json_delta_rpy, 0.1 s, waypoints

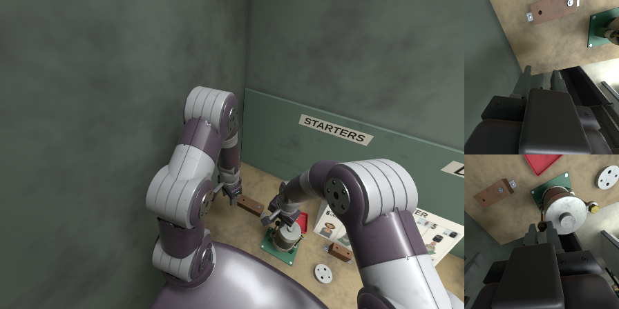R 337 20 224, 0 0 -100, -25 -97 0, 22. L 337 231 222, -1 0 -100, -43 -90 0, 42. Base. Camera 11 39 927, 57 32 -75, 48 -88 0

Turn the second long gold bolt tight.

{"right": {"position": {"x": -0.6, "y": -0.5, "z": 0.0}, "rotation": {"roll": -0.3, "pitch": 0.0, "yaw": 53.2}}, "left": {"position": {"x": -0.4, "y": -0.5, "z": 0.2}, "rotation": {"roll": 0.0, "pitch": -0.4, "yaw": 0.0}}, "base": {"forward": -0.7, "left": -0.1, "turn_left": 0.0}}
